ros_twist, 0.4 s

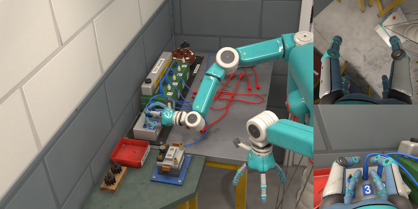R 701 -159 909, 90 -43 -5, -35 -64 -69, 35, tips 0 -24 123, 23 0 123, 0 24 123, -23 0 123. L 328 346 985, 0 -1 -100, -1 -100 1, 126, tips 0 73 123, 73 0 123, 0 -73 123, -73 0 123. Base. Camera 528 1243 1881, 8 -83 -55, -100 -4 -9

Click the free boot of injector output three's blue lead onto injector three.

right_twist: {linear: {x: -0.104, y: 0.053, z: 0.041}, angular: {x: 0.46, y: 0.05, z: -0.03}}
right_gripper: {position: 0.036}
right_thumb: {thumb_x: 0.000, thumb_y: 0.003, thumb_z: 0.001}
right_index: {index_x: -0.006, index_y: 0.000, index_z: 0.001}
right_middle: {middle_x: 0.000, middle_y: -0.005, middle_z: 0.002}
right_ring: {ring_x: 0.003, ring_y: 0.000, ring_z: -0.001}
left_twist: {linear: {x: 0.000, y: 0.000, z: 0.000}, angular: {x: 0.00, y: 0.00, z: 0.00}}
left_gripper: {position: 0.126}
left_thumb: {thumb_x: 0.000, thumb_y: 0.000, thumb_z: 0.000}
left_index: {index_x: 0.000, index_y: 0.000, index_z: 0.000}
left_middle: {middle_x: 0.000, middle_y: 0.000, middle_z: 0.000}
left_ring: {ring_x: 0.000, ring_y: 0.000, ring_z: 0.000}
cmd_vel: {linear: {x: 0.000, y: 0.000}, angular: {z: 0.000}}
